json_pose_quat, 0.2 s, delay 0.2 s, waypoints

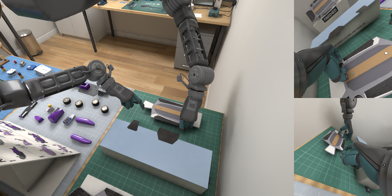R 209 -67 901, 19 -1 -98, 98 -9 19, 0, tips 33 78 95, 28 109 121, 6 40 64, -10 38 58. L 459 -47 877, 1 6 -100, 1 100 6, 14, tips 17 -27 106, 17 -68 107, 6 -44 74, -10 -40 66. Base. Camera 468 -461 1470, -27 62 -74, 92 38 -2
{"right": {"position": [0.209, -0.067, 0.901], "rotation": [0.068, 0.736, 0.671, 0.064], "gripper": 0.000, "thumb": [0.033, 0.078, 0.095], "index": [0.028, 0.109, 0.121], "middle": [0.006, 0.040, 0.064], "ring": [-0.010, 0.038, 0.058]}, "left": {"position": [0.459, -0.047, 0.877], "rotation": [0.006, 0.003, 1.000, 0.030], "gripper": 0.014, "thumb": [0.017, -0.027, 0.106], "index": [0.017, -0.068, 0.107], "middle": [0.006, -0.044, 0.074], "ring": [-0.010, -0.040, 0.066]}, "base": [0.000, 0.000, 0.000]}

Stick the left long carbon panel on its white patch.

{"right": {"position": [0.209, -0.067, 0.900], "rotation": [0.074, 0.736, 0.670, 0.063], "thumb": [0.033, 0.078, 0.094]}, "left": {"position": [0.452, -0.046, 0.875], "rotation": [0.005, 0.004, 0.999, 0.031], "index": [0.017, -0.067, 0.108], "middle": [0.007, -0.044, 0.073], "ring": [-0.010, -0.041, 0.066]}}
